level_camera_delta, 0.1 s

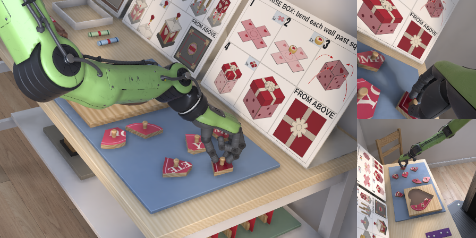R 160 754 1038, 13 99 -8, 98 -12 18, 12, tips 15 34 125, 24 59 126, 7 62 126, -10 41 61. Base. Camera 795, 5 54 84, 100 -9 0

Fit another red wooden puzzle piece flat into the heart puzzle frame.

R501500501507527506503t500498500i500502500m500500500r500499503
